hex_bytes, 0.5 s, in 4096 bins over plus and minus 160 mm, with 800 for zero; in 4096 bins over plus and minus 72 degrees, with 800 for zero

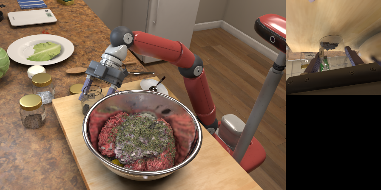R -101 571 686, -33 70 -64, 89 0 -46, 71. Camera 1555, 6 61 79, 100 -10 0

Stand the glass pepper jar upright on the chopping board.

8097FF80A800800800749
